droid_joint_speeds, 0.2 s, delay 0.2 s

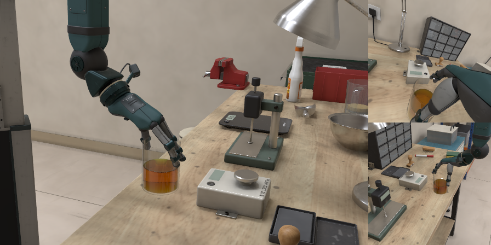R joints -38 76 106 -49 33, 453 352 984, -1 41 -91, 97 22 9, 96, tips 15 -12 123, 21 106 124, 4 106 125. Torso joints 982. Camera 1164 55 1285, -86 42 -29, 42 90 4

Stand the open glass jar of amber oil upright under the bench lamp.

[0.00, 0.00, 0.00, 0.00, 0.00, 0.13, 0.001, 0.029, 0.000, 0.000, -0.011, -0.002, 0.000, -0.023, 0.000, 0.000]
